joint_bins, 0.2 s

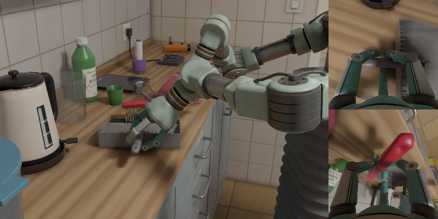R joints 61 16 -46 107 152 160 75, 561 -92 957, 41 1 -91, -3 100 0, 22, tips 0 -22 146, 16 9 144, -13 11 144. L joints 83 30 -91 91 -161 79 -10, 697 149 926, 69 1 -72, 37 -86 35, 18, tips 0 17 146, 14 -8 146, -16 -10 147. Torso joints 343. Camera 603 999 1369, 1 -92 -38, -100 -2 0

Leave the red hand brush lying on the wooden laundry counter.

122 134 133 133 126 126 127 13 128 128 128 128 128 128 128 128 128 128 128 128 128 128 128 128 28 128 127 128 128 128 128 128 128 128 128
